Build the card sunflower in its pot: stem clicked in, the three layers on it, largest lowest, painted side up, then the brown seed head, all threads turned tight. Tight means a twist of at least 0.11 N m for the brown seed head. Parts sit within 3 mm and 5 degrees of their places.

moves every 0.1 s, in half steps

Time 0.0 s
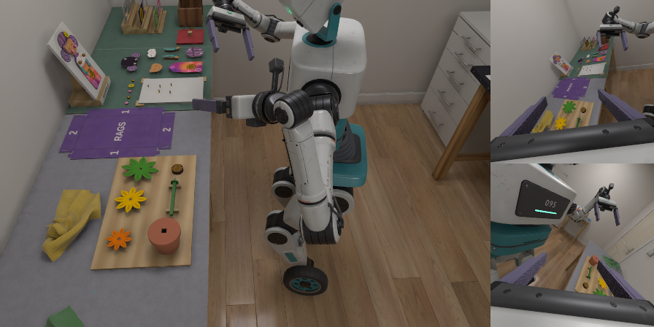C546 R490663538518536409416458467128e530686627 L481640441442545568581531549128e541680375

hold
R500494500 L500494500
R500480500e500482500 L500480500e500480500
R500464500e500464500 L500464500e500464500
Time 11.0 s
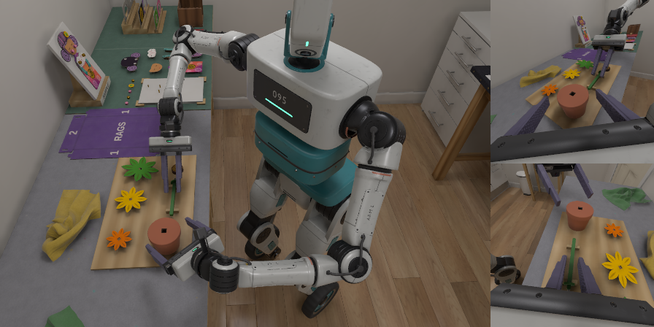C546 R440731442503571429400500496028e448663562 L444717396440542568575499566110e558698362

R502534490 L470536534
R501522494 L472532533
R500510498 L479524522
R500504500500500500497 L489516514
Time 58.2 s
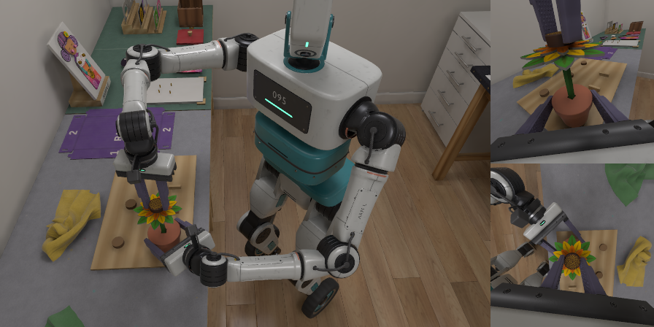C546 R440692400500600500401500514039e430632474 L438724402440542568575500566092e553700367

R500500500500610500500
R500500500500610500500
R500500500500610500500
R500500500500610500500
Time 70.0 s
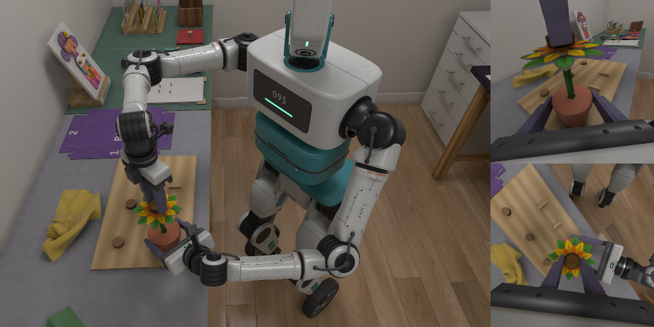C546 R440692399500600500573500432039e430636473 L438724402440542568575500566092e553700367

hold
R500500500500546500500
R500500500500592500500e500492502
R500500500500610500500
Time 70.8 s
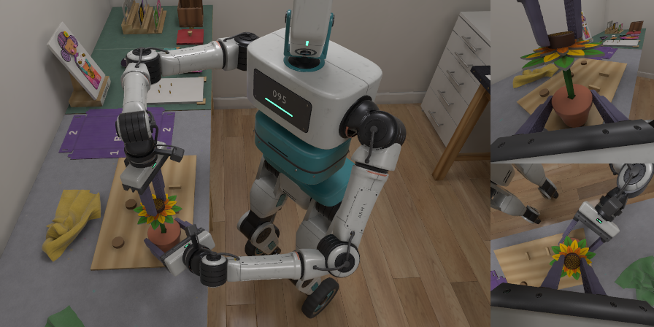C546 R440692399500600500456500410039e430635473 L438724402440542568575500566092e553700367

R500500500500610500500
R500500500500610500500
R500500500500612500500
R500500500500612500500e502488500
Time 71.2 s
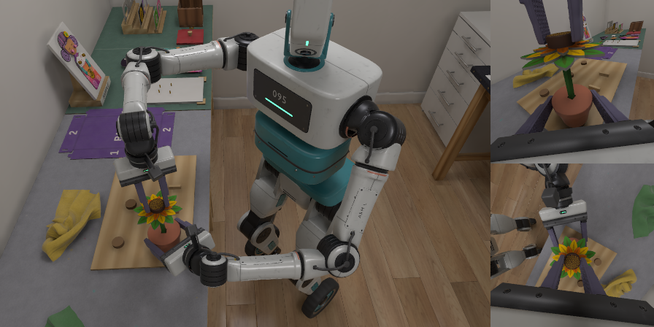C546 R440692399500600500404500473039e430634473 L438724402440542568575500566092e553700367

R500500500500610500500
R500500500500610500500
R500500500500610500500
R500500500500610500500
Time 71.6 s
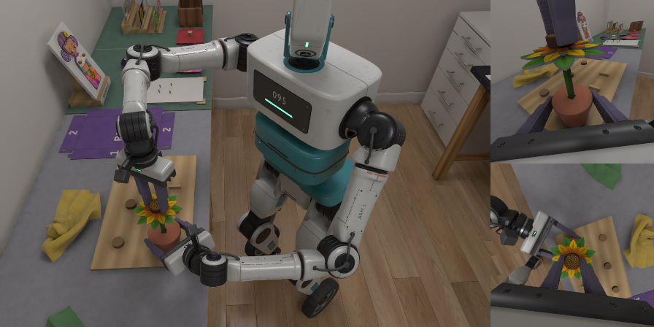C546 R440692400500600500415500553039e430632474 L438724402440542568575500566092e553700367

R500500500500610500500
R500500500500610500500
R500500500500610500500
R500500500500610500500
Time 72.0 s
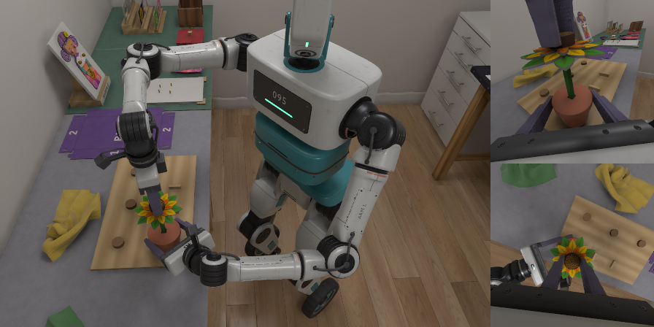C546 R440692400500600500482500598039e431631474 L438724402440542568575500566092e553700367

R500500500500610500500
R500500500500610500500
R500500500500612500500
R500500500500612500500
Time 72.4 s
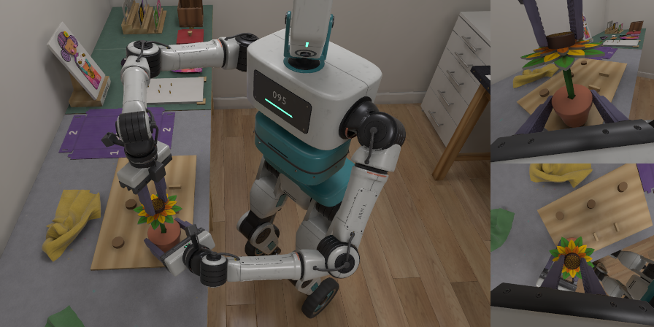C546 R440692400500600500561500579039e431630474 L438724402440542568575500566092e553700367

R500500500500602500510
R500500500500564500508
hold
hold
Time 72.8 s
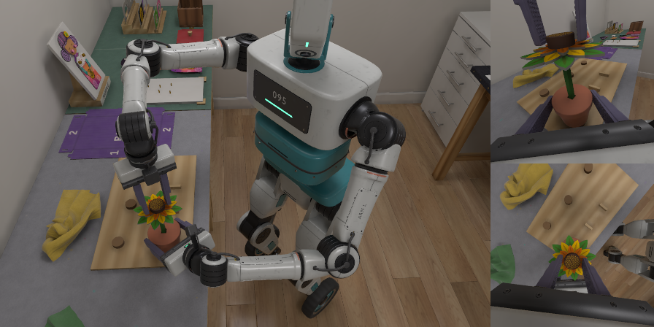C546 R440692400500600500586500550049e431629474 L438724402440542568575500566092e553700367

hold
R500500500500500500500
hold
hold
R500500500500454500500
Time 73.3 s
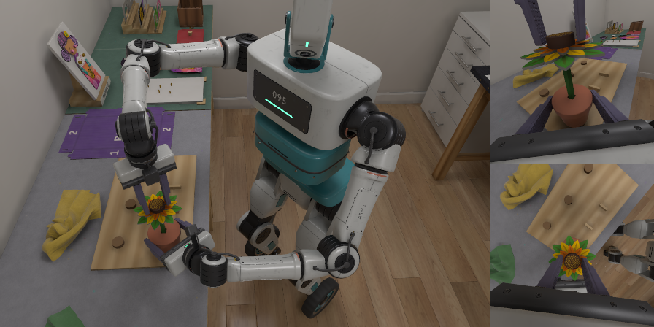C546 R440692400500600500584500554047e431629474 L438724402440542568575500566092e553700367

R500500500500408500500
R500502500500392500500
R500502500500392500500
R500500498500392500500
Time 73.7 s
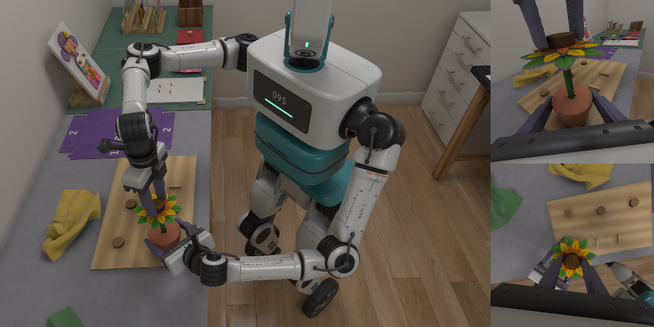C546 R440692400500600500519500598047e431631474 L438724402440542568575500566092e553700367

R500500498500392500500
R500500500500392500500
R500500502500392500500
R500500500500392500500
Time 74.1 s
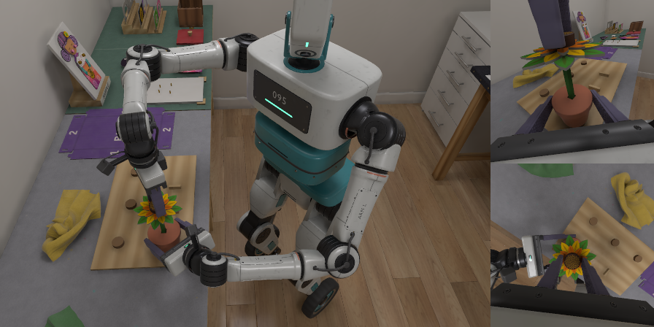C546 R440692400500600500450500587047e431632473 L438724402440542568575500566092e553700367

R500500500498392500500
R500500500498390500500e498500502
R500500500500390500500
R500500500500392500500
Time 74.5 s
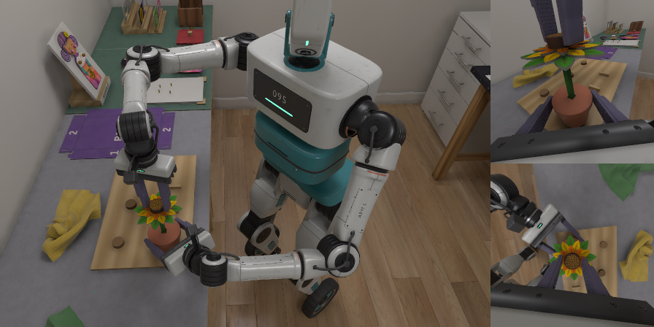C546 R441692400500600500401500512047e430633473 L438724402440542568575500566092e553700367

R500500500500392500500
R500500500500392500500
R500500500500392500500
R500500500500392500500
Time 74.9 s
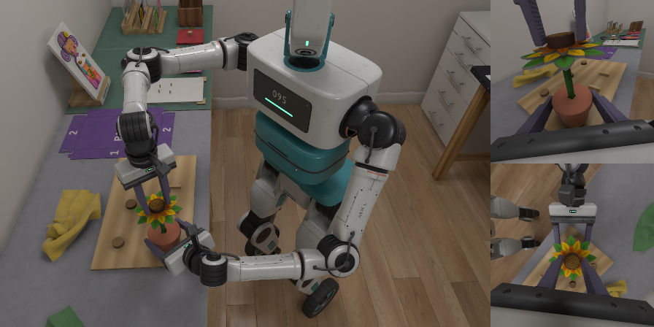C546 R440692399500600500423500436047e430634473 L438724402440542568575500566092e553700367

R500500500500392500500
R500500500500392500500
R500500500500392500500
R500500500500390500500
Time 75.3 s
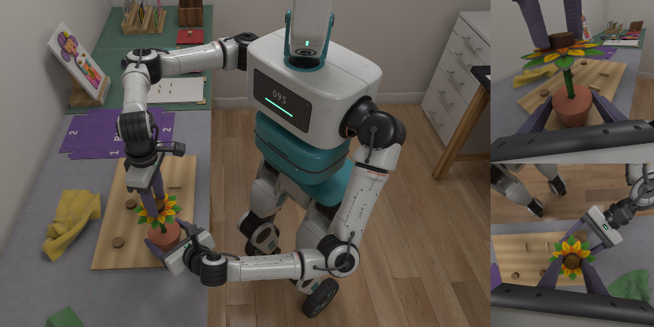C546 R440692400500600500494500400047e430635473 L438724402440542568575500566092e553700367

R500500500500390500500
R500500500500392500500
R500500500500392500500
R500500500500392500500
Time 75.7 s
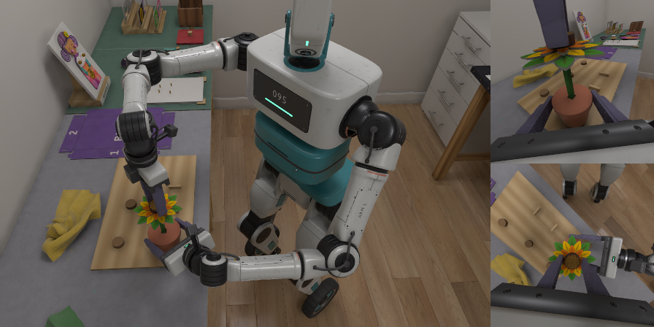C546 R440692400500600500562499421047e430636473 L438724402440542568575500566092e553700367

R500500500500398500489
R500500500500428502500
R500500500500460502500
R500500500502484500500
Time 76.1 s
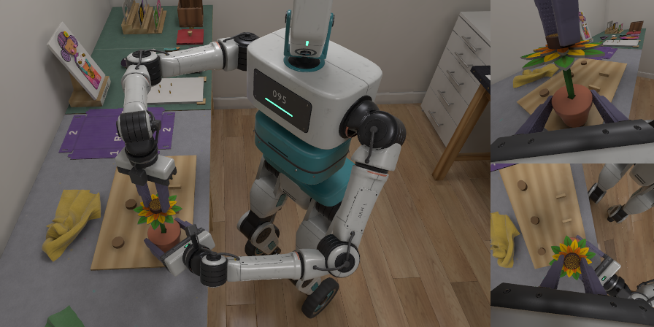C546 R440692399500600499594500466041e430636473 L438724402440542568575500566092e553700367

hold
R500500500500500500500
hold
R500500500500500500496
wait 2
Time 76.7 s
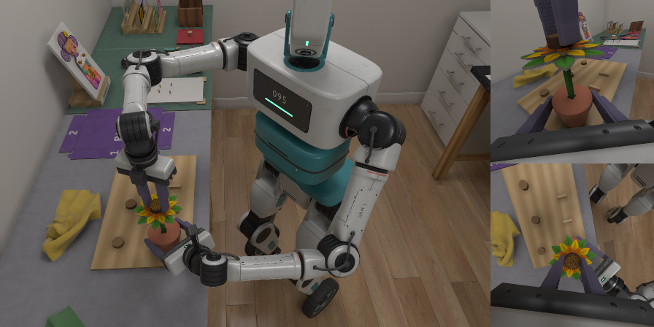C546 R440692400500600500595500467039e430636473 L438724402440542568575500566092e553700367

R500500500500546500500
R500500500500592500500
R500500500500608500500
R500500500500608500500
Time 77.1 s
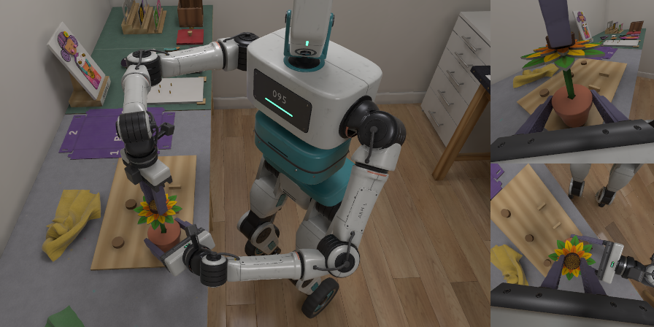C546 R440692400500600500564500423039e430636473 L438724402440542568575500566092e553700367

R500500500500608500500
R500500500500608500500e502488502
R500500500500610500500
R500500500500610500500
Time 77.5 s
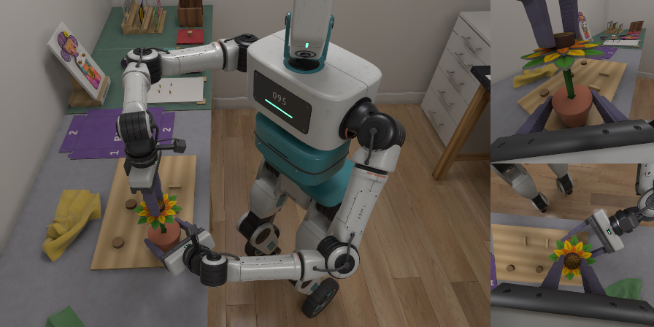C546 R440692400500600500498500400039e430635473 L438724402440542568575500566092e553701367

R500500500500608500500
R500500500500608500500
R500500500500608500500
R500500500500610500500
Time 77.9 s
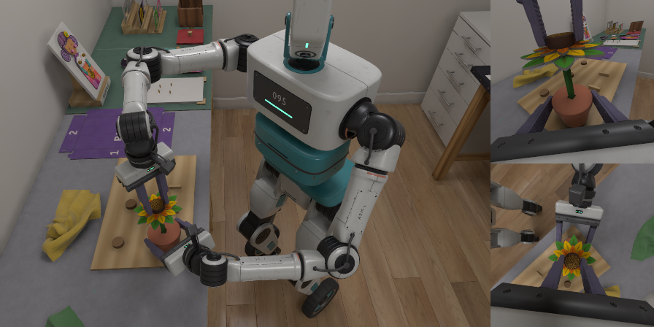C546 R440692400500600500419500441039e430634473 L438724402440542568575500566092e553701367

R500500500500610500500
R500500500500608500500
R500500500500608500500
R500500500500610500500
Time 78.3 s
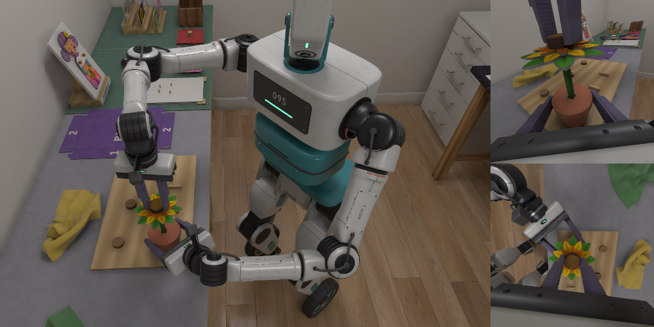C546 R440692400500600500402500520039e430633474 L438724402440542568575500566092e553701367

R500500500500610500500
R500500500500608500500
R500500500500608500500
R500500500500608500500
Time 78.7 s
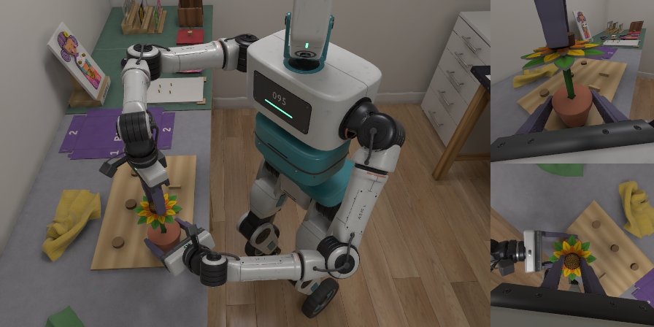C546 R440692400500600500448500585039e431632474 L438724402440542568575500566092e553701367

R500500500500610500500
R500500500500610500500
R500500500500610500500
R500500500500602500500
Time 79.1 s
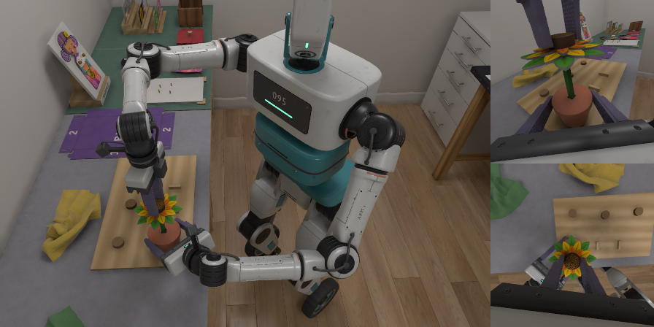C546 R440692400500600500527500596039e431631474 L438724402440542568575500566092e553701367

R500500500500564500500
R500500500500524500500
R500500500500506500500
hold
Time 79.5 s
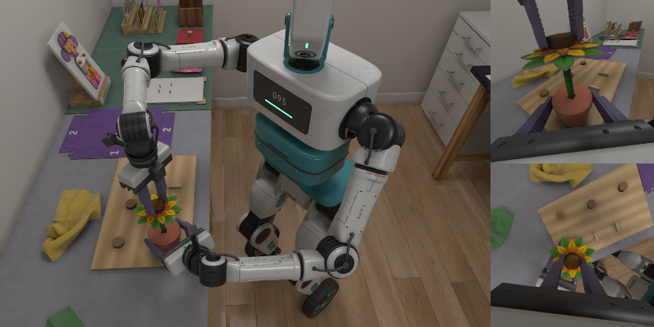C546 R440692400500600500552500585039e431630474 L438724402441542568575500566092e553700367

R500500500500502500517 L500500500500498500521
hold
hold
hold
hold
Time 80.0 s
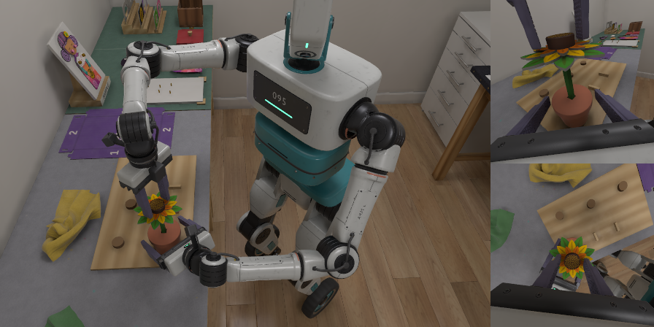C546 R440692400500600500553500585056e431630474 L438724402440542568575500566113e553701367

hold
R500496500 L500500498
R500476500 L508494491
R502454502 L516488481
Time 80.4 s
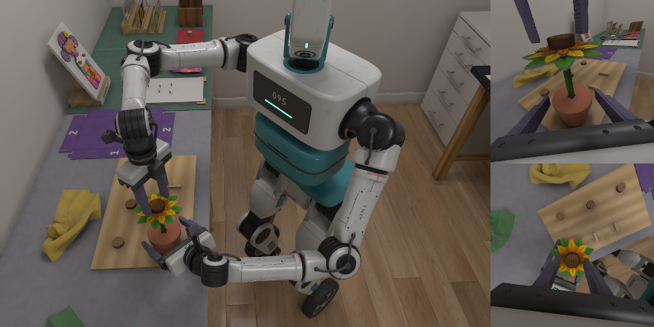C546 R440689400500600500553500585056e431629474 L439723401440542568575500566113e554701367

R511436517 L532478464
R518430530 L545470450
R516444530 L546466448
R511466523 L539470453
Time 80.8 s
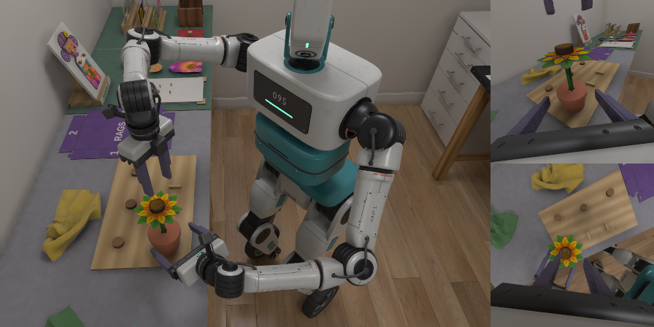C546 R443676405500600499553501585056e431623478 L448717391440542568575500567113e561698361

R508486512 L528480467
L518488481
L508496491
R498500500
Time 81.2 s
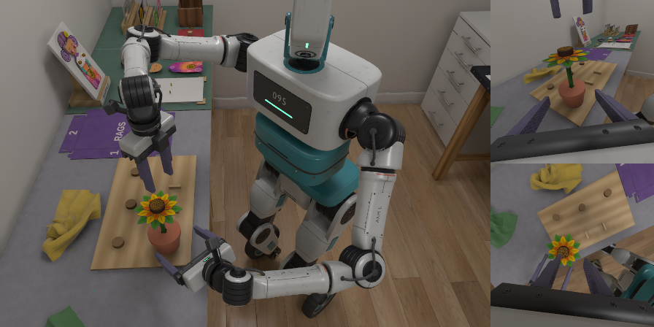C546 R444675406500600500553500585056e431622479 L452715387440542568575500566113e565697359

hold
hold
hold
hold
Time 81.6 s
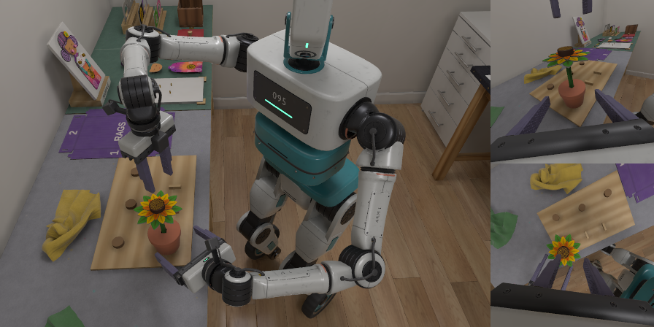C546 R444675406500600500553500585056e431622479 L452715387440542568575500566113e565697359

hold
hold
hold
hold
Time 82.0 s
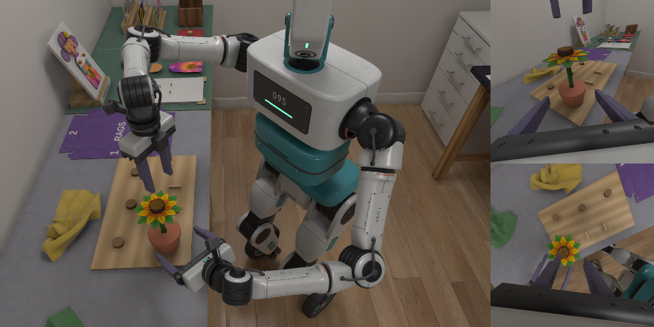C546 R444675406500600500553500585056e431622479 L452715387440542568575500566113e565697359

done
